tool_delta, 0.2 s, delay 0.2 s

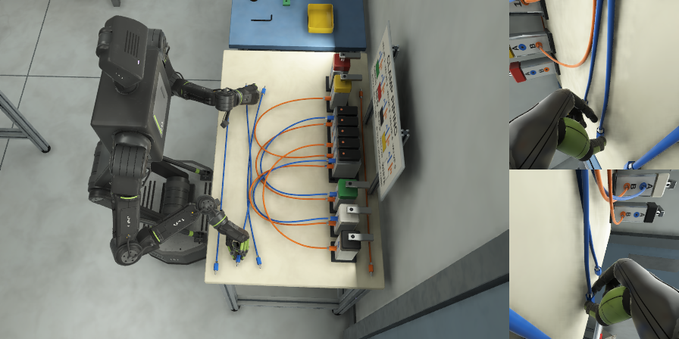R -77 1594 397, 1 62 -79, 100 -6 -3, 1, tips 15 35 124, 16 59 125, 7 43 69, -9 40 61, -21 39 55. L -51 1590 1078, -10 60 79, -97 -22 4, 14, tips 15 -26 124, 15 -67 126, 6 -43 74, -10 -41 64, -21 -39 59. Base. Camera 1607, -1 91 42, 100 1 0

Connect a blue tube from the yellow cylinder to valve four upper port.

R500500500500500500499t501511496i502489496m500500497r500501497l500501497 L495501512516500481498t500497500i500504500m500500500r500500501l501500500 B500500500
